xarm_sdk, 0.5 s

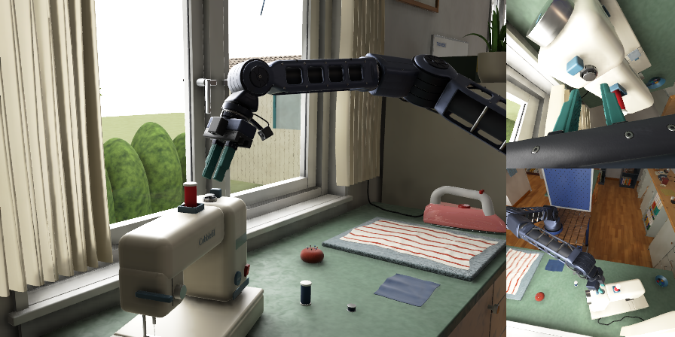R 846 496 327, 7 46 -89, -99 15 0, 29. Camera 134 1222 513, 63 -76 -17, -77 -64 0
arm.set_servo_cartesian([845.5, 495.9, 326.8, 179.9, 27.7, -98.9])
arm.set_gripper_position(222)

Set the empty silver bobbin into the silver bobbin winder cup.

arm.set_servo_cartesian([840.2, 462.0, 402.4, 179.9, 27.8, -98.9])
arm.set_gripper_position(498)
